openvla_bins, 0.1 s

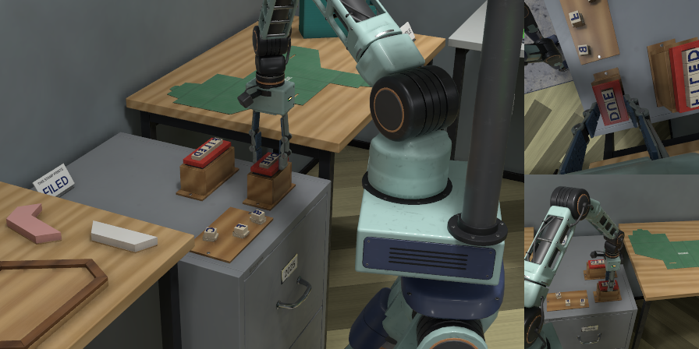R 19 -41 2005, 0 89 46, -89 -21 41, 52. Base. Camera 1694, 0 -89 -46

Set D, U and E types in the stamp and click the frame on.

128 132 130 128 128 128 81 128 128 128
